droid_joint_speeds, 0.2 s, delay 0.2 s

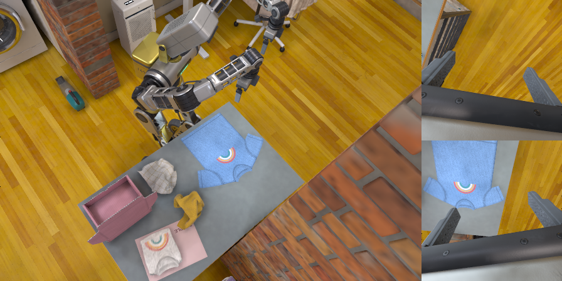R joints 134 7 -101 72 -47 98 -115, 403 12 370, 0 0 -100, 0 100 0, 110. L joints -15 125 32 100 126 -96 26, 375 348 323, 0 0 -100, 0 100 0, 110. Torso joints 427. Base. Camera 587 -796 1546, -14 40 -90, 87 49 8

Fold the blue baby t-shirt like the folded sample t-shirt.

[-0.01, -0.01, 0.00, -0.01, 0.00, 0.00, 0.00, 0.00, 0.01, -0.01, -0.01, 0.01, 0.00, -0.01, 0.00, 0.00, 0.000, 0.003, 0.000, -0.01]
